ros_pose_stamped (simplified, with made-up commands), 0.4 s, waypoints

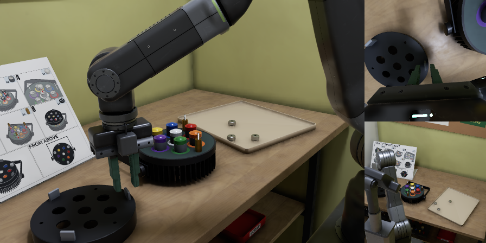R 456 303 67, 0 0 -100, -35 -94 0, 26. Base. Camera -49 677 414, 64 -69 -34, -74 -67 -4
pose: {position: {x: 0.4564, y: 0.3027, z: 0.0674}, orientation: {x: 0.984, y: -0.178, z: 0.000, w: 0.001}}
gripper: {position: 0.0256}
base: {forward: 0.0000, left: 0.0000, turn_left: 0.000}

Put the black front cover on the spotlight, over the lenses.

pose: {position: {x: 0.4562, y: 0.3027, z: 0.0471}, orientation: {x: 0.984, y: -0.178, z: 0.000, w: 0.001}}
base: {forward: 0.0000, left: 0.0002, turn_left: 0.000}
